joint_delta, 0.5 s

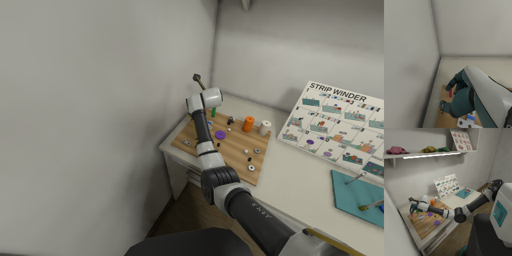R joints 46 -11 69 -21 -62 68, 732 -151 122, 48 40 -78, 64 -77 0, 13, tips 15 27 124, 15 67 125, 6 44 74, -10 41 66, -21 39 59. Torso joints 317. Base. Head -8 43. Camera 104 -14 598, 68 -10 -73, -14 -99 1

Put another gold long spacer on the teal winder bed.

R501501497501502500501t500500500i500500500m500500500r500500500l500500499 B502500511
